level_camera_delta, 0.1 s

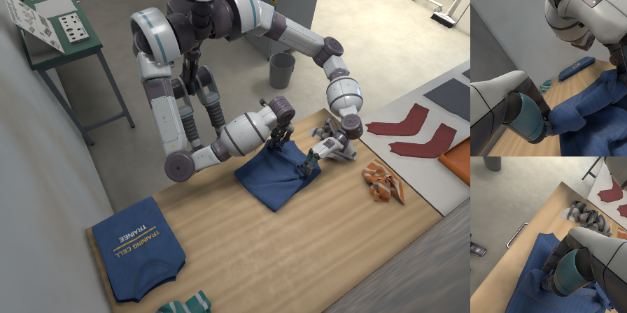R 176 1058 789, -33 92 -21, 77 40 50, 1, tips 20 47 153, 29 69 154, 6 68 154. L 304 1057 653, -39 86 -32, 66 50 56, 0, tips 20 -42 153, 25 -64 155, 5 -60 155. Base. Camera 1971, 0 83 56, 100 0 0

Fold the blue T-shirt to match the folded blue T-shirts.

R516527513496500504499t504530488i500483493m500490495 L514527512495500505500t505470489i504520492m501509495 B500500500
